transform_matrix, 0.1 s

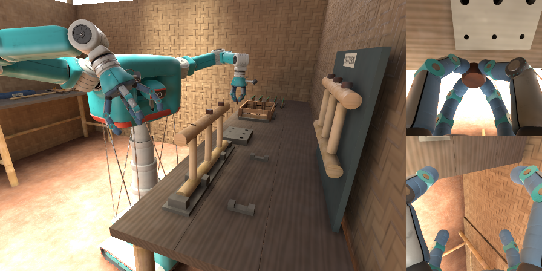R 466 -405 301, 55 12 -83, 72 -57 40, 99, tips 0 -56 123, 57 0 123, 0 57 123, -57 0 123. L 362 402 211, -1 -1 -100, 83 -56 0, 19, tips 0 15 122, 16 0 121, 0 -17 122, -16 0 122. Base. Camera 878 -755 449, -51 79 -34, 84 55 2
right matrix: 0.425 0.718 0.552 0.466 0.812 -0.572 0.119 -0.405 0.401 0.397 -0.826 0.301; gripper: 0.099; thumb: 0.000 -0.056 0.123; index: 0.057 0.000 0.123; middle: 0.000 0.057 0.123; ring: -0.057 0.000 0.123
left matrix: 0.555 0.832 -0.012 0.362 0.832 -0.555 -0.012 0.402 -0.016 -0.003 -1.000 0.211; gripper: 0.019; thumb: 0.000 0.015 0.122; index: 0.016 0.000 0.121; middle: 0.000 -0.017 0.122; ring: -0.016 0.000 0.122
base: 0.000 0.000 0.000

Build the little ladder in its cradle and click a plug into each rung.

right matrix: 0.424 0.717 0.553 0.466 0.812 -0.572 0.118 -0.405 0.401 0.399 -0.825 0.301; gripper: 0.100; thumb: 0.000 -0.057 0.124; ring: -0.057 0.000 0.124
left matrix: 0.555 0.832 -0.014 0.369 0.832 -0.555 -0.012 0.398 -0.018 -0.005 -1.000 0.258; gripper: 0.004; thumb: 0.000 -0.019 0.091; index: -0.027 0.000 0.076; middle: 0.000 0.027 0.074; ring: 0.028 0.000 0.074
